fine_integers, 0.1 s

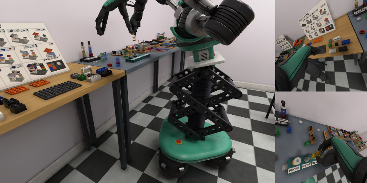R 452 -56 987, 0 -1 -100, 62 -79 1, 20, tips 16 29 124, 24 64 125, 6 64 125, -10 43 58, -22 42 52. L 361 432 1020, -1 -1 -100, -98 -19 1, 96, tips 15 12 123, 21 -106 124, 4 -106 125, -13 -107 122, -28 -104 102. Base. Camera 90 1010 1042, 28 -87 -41, -95 -30 -3
45214,-5610,98690,29630,10273,1,1999,1573,2878,12428,2366,6385,12515,641,6370,12486,-978,4271,5762,-2207,4156,5220,36143,43198,102012,24156,-19838,-67,9600,1511,1199,12309,2108,-10569,12422,398,-10623,12529,-1252,-10687,12156,-2810,-10442,10219,0,0,0

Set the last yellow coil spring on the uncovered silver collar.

45049,-5211,97954,29663,10310,13,530,1613,3604,12240,2283,5912,12365,629,6190,12427,-988,4195,5836,-2180,4160,5210,36147,43155,102101,24161,-19845,-59,9600,1511,1199,12309,2108,-10569,12422,399,-10623,12529,-1252,-10687,12156,-2810,-10442,10219,-6,0,-1
